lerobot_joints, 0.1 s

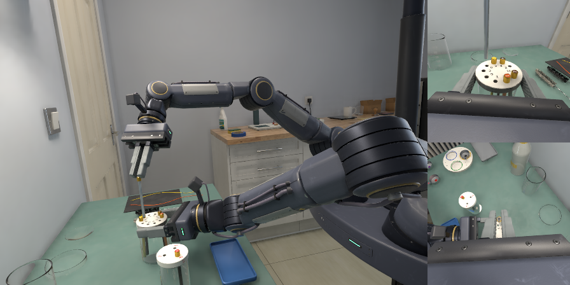R joints -16 57 -9 34 23 69 119, 707 -3 228, 29 61 -74, 90 -43 0, 9. L joints 11 66 35 91 -5 -40 130, 696 -21 88, 89 -42 -16, -42 -91 0, 74. Torso joints 480. Camera 641 574 391, -19 -96 -19, -97 21 -8
{"right_j1.pos": -15.5, "right_j2.pos": 57.1, "right_j3.pos": -9.0, "right_j4.pos": 33.9, "right_j5.pos": 23.5, "right_j6.pos": 69.3, "right_j7.pos": 119.4, "right_grip.pos": 8, "left_j1.pos": 10.5, "left_j2.pos": 65.9, "left_j3.pos": 35.1, "left_j4.pos": 90.9, "left_j5.pos": -5.3, "left_j6.pos": -40.0, "left_j7.pos": 130.3, "left_grip.pos": 68, "t1.pos": 480.0}

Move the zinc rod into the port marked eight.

{"right_j1.pos": -14.4, "right_j2.pos": 59.1, "right_j3.pos": -8.6, "right_j4.pos": 30.3, "right_j5.pos": 23.6, "right_j6.pos": 71.6, "right_j7.pos": 118.6, "right_grip.pos": 0, "left_j1.pos": 10.4, "left_j2.pos": 66.2, "left_j3.pos": 34.7, "left_j4.pos": 90.9, "left_j5.pos": -5.0, "left_j6.pos": -39.7, "left_j7.pos": 130.1, "left_grip.pos": 59, "t1.pos": 479.6}
